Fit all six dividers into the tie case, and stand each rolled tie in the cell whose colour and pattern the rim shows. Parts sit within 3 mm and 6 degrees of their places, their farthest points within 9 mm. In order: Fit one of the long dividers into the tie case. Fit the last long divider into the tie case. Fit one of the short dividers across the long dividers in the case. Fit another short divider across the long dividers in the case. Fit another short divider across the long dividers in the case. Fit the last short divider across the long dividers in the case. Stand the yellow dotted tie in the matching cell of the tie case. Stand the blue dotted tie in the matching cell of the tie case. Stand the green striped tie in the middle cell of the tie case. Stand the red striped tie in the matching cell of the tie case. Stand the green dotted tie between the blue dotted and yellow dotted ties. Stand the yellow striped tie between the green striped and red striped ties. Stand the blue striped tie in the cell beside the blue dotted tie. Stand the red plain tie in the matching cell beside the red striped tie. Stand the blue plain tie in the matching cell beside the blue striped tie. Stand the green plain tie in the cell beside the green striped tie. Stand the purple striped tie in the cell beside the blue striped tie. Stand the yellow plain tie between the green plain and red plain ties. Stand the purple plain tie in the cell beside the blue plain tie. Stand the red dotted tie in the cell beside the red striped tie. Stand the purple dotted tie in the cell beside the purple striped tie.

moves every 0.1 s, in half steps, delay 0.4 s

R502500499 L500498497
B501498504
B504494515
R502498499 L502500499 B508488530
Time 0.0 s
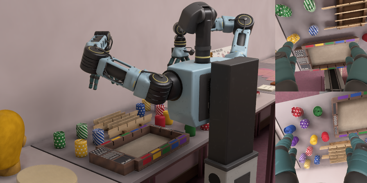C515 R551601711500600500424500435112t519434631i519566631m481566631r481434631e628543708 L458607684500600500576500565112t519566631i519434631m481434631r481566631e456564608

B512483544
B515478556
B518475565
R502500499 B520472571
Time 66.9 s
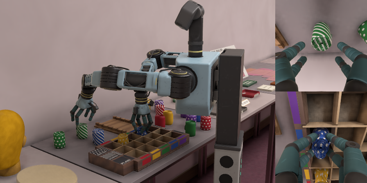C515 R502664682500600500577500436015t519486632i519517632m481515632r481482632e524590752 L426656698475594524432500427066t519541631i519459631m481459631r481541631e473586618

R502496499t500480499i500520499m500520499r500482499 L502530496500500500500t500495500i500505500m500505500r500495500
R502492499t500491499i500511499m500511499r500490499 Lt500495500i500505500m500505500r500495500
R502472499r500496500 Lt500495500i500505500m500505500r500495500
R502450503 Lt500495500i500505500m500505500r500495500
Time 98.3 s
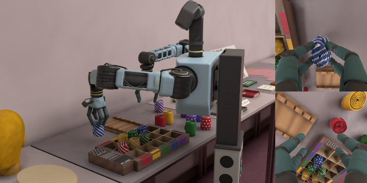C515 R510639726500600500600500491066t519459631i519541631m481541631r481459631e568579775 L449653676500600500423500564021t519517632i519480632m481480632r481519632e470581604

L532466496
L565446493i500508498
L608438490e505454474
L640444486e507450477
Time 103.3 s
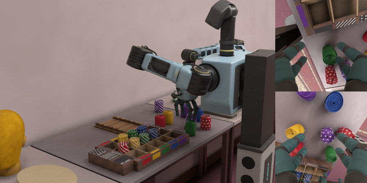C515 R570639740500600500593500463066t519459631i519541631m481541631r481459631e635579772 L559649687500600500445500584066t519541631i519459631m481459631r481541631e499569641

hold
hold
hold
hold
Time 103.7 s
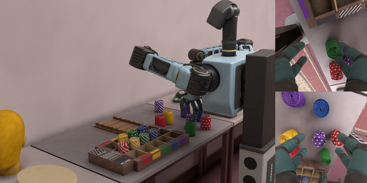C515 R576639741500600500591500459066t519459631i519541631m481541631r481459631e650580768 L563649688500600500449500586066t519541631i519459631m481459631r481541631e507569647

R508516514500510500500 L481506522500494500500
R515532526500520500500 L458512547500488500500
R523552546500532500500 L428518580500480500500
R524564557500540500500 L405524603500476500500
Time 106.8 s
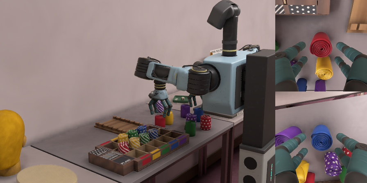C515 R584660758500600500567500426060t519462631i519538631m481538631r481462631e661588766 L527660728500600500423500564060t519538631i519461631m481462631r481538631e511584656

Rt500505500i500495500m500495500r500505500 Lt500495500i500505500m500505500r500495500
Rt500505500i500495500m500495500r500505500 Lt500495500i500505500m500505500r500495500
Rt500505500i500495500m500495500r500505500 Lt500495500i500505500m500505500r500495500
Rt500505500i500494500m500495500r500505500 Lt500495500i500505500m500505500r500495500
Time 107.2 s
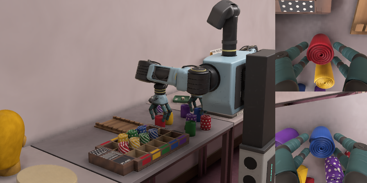C515 R584666757500600500567500426050t519468631i519533631m481533631r481467631e659589766 L527666728500600500423500564049t519532631i519466631m481467631r481533631e512587657

Rt500505500i500494500m500495500r500505500 Lt500495500i500505500m500505500r500495500
Rt500506500i500494500m500495500r500505500 Lt500495500i500505500m500505500r500495500
R503498500t500506500i500494500m500494500r500505500 L504496499t500495500i500501500m500505500r500495500
R503484500t500506500i500493500m500494500r500506500 L504482499t500495500m500505500r500495500
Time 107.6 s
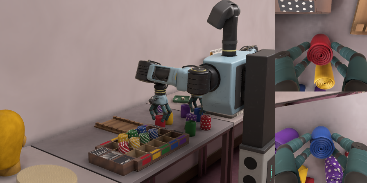C515 R584666757500600500567500426039t519473631i519529631m481528631r481471631e659589766 L527666728500600500423500564041t519527631i519470631m481471631r481528631e512587657

R503466500t500506499i500493499m500494499 L504464499t500495500i500499500m500505500r500495500
R504440499t500507499i500492499m500493499r500506499 L502440499t500494500m500501500r500494500
R504426499t500507499i500492499m500493499r500507499 L503426498t500494500r500494500
R504440499i500492499r500507499 L504438499t500493499r500494499
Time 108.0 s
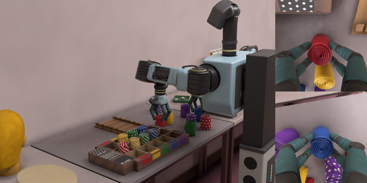C515 R584666757500600500567500426031t519478632i519525632m481525632r481474631e659589766 L527666728500600500423500564034t519523631i519473631m481475631r481525631e512587657

R504466499t500501499i500497499m500494499 L504464499t500493499r500493499
R504488502m500493499r500507499 Lt500493499r500493499
Lt500494499m500502499
Lt500494499i500501499r500494499
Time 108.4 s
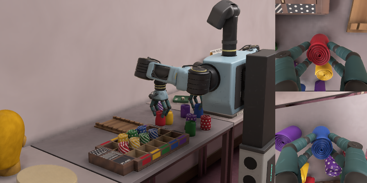C515 R584658757500600500567500426023t519482632i519522632m481522632r481477632e661588765 L527658728500600500423499564033t519519632i519470632m481475632r481521632e511582656

Rt500501500m500493499r500507499 Lt500494499m500502499r500494499
R500486493m500493499 L500484490t500494499
R494458482i500497499m500497499r500503499e466480511 L496458475t500494500i500501500m500502500r500494500
R479440456t500505498i500492497m500492497r500507497e448468517 L486438445t500494500i500501500m500501500
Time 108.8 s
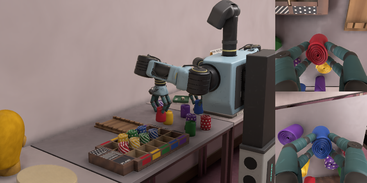C515 R584653757500600500567500426024t519482631i519521632m481520632r481480632e662587765 L527654728500600500423500564029t519514632i519469632m481473632r481516631e511580656

R462440421500498500500r500508497 L475436408t500493500r500494500e447454412
R444454391500496500500i500492498 L464448374t500492499i500501500m500502499r500493499
R434474372500494500500r500507498 L459464355t500492499i500501500r500492499
R429490365500494500500 L457478346t500496498i500500499m500502499r500492499
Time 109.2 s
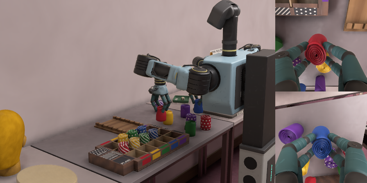C515 R583651756500600500567500426024t519481632i519521632m481519632r481481632e661586765 L527651727500600500423500564027t519510632i519467631m481472632r481513631e510579654

R428498361500494500500 L458484343m500502499r500492499
R428502361498494501500 L459486342t500495498i500501499r500496498
R430502360498494501500 L459486342t500492497i500507499m500508498r500493496
R427502359497494502500e321482448 L458488340
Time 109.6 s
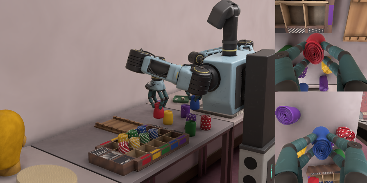C515 R575643742500600501568501427020t519483630i519519631m481518631r481482631e649580769 L521642710499600501423499564025t519505633i519465632m481470632r481509632e501571638

R426502358 L458488340i500507500m500508499
R427502359497494502500 L458488340
R427502359 L459488342
R429502358498494501500 L458488343
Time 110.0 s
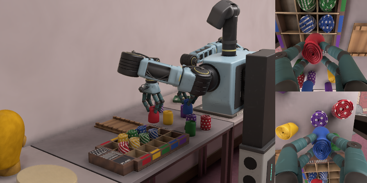C515 R562642720501600502571501429019t519483630i519519631m481518631r481482631e622575769 L513639685499600502423499564024t519503632i519462631m481468631r481506632e495570612

R429502358498494501500 L459488345
R426504358497494502500 L459498345
R427510359497494502500 L460518346
R434528372 L467550369e604578412
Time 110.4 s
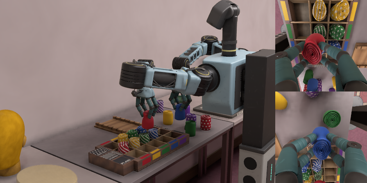C515 R550642698500600502573501432019t519483630i519518631m481517631r481482631e597573758 L506637659500600502423499564022t519502631i519463631m481469631r481504631e499576583

R446554393497496502500 L477588404
R463580425 L489612443
R478594459 L498620474
R492592486 L503606490
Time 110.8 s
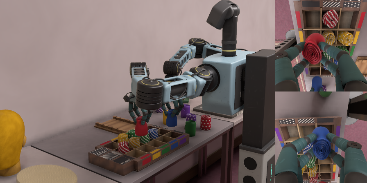C515 R537643675501600502575500434019t519483630i519518631m481517631r481482631e579574740 L498637634500600502424499564022t519502631i519463631m481469631r481504631e515588559

R500580497 L503588498
R503558500 L504562499
R504534499 L505538496
L505516496
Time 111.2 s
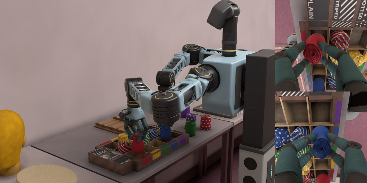C515 R529653661501600501576500435019t519483630i519518631m481517631r481482631e570581725 L494652622500600501423500564022t519502631i519463631m481469631r481504631e525595551

hold
R504502502
hold
Ri500495498m500494498r500506498 Lt500496498r500496498
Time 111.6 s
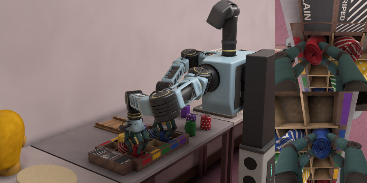C515 R529664660500600500576500435019t519483630i519518631m481517631r481482631e569586723 L494664622500600500423500564022t519502631i519464631m481469631r481505631e524594552

Rt500496501i500501500m500501500r500499500 Lt500506501i500503500m500502500r500505501
R503498500t500485501i500513500m500514500r500487500 L503498500t500525502i500499500m500495500r500523502
Rt500477501i500521500m500522500r500479500 Lt500536500i500496500m500490500r500534500
Rt500480500i500520500m500522499r500479499 Lt500534498i500495500m500489500r500533499
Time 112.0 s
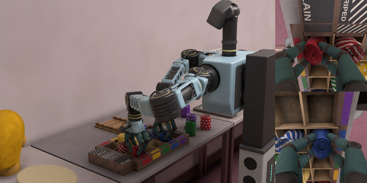C515 R529664660500600500576500435019t519483630i519518631m481517631r481482631e569586723 L494664622500600500423500564022t519502631i519464631m481469631r481504631e525595552

Rm500514499r500486499 L506498501t500520498m500492500r500521498
R504494502 L506494501r500509499
R506474501m500502500r500498500 L506480501t500501500m500499500
R505452506 L504464502
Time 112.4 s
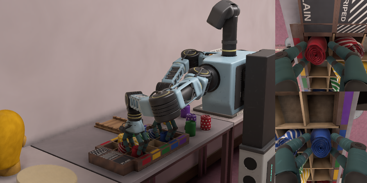C515 R529664660500600500576500435049t519467632i519531632m481531632r481469632e569586723 L494664622500600500423500564050t519528633i519462631m481464631r481527633e525594552

R506436534500508500500 L509442511
R505432572498518501500 L518430527
R505450618497530502500 L537440558502502499500
R505474650496538505500 L554460590504504495500
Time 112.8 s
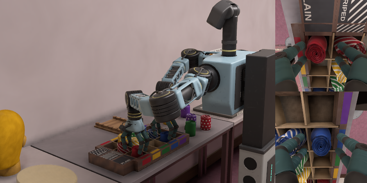C515 R528662660500600500576500435066t519459631i519541631m481541631r481459631e569586724 L494662622500600500423500564066t519541631i519459631m481459631r481541631e525595552

R506494669496544505500 L567482610505506494500
R504502676496546505500 L575496617505506494500
R505506678496546505500 L580506617506504495500
R506508675498546504500 L586508615506504495500
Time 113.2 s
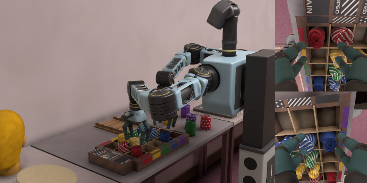C515 R529652672498600499569500428066t519459631i519541631m481541631r481459631e573580732 L497653627500600501424499565065t519541632i519459631m481459631r481541631e523593553

R506508675499546506500e575504561 L589508616508504494500e424460624
R507508676499546506500 L591508615507506492500
R507508676499546506500 L594510612507506492500
R507508676499546506500 L597510610508506494500
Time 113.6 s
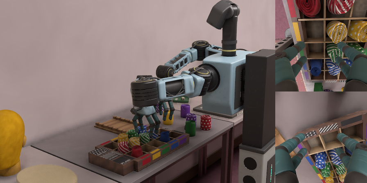C515 R529652700495600497549500413066t519459631i519541631m481541631r481459631e587579751 L508652645502600503426500567065t519541632i519459631m481459631r481541631e508586566

R507508676500546507500 L600510607508504494500
R506508675500546507500 L602510606508504494500e487496641
R506508675500546507500 L605510604507504492500
R506508675500546507500 L605510601507504492500
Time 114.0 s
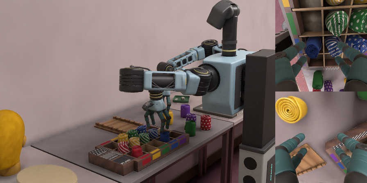C515 R529653729491600497525500403066t519459631i519541631m481541631r481459631e602579762 L522653663505600505428500569065t519541632i519459631m481459631r481541631e496580588

R506506675503546508500 L607508597508504494500
R504506673503544508500 L605508591508504494500
R506506665505542506500 L601508582508504494500
R505506650505540506500 L593510572506504495500
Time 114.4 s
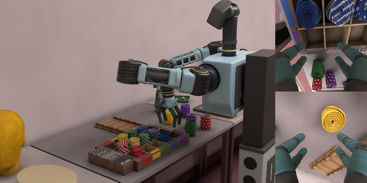C515 R529654757487599499499499400066t519459631i519541631m481541631r481459631e613582767 L538654680508599508429500571065t519541632i519459631m481459631r481541631e493578613

R505506628505536506500 L582510561506504495500e531516570
R504504603504528505500 L566510550
R504502565502518503500 L546508533
hold
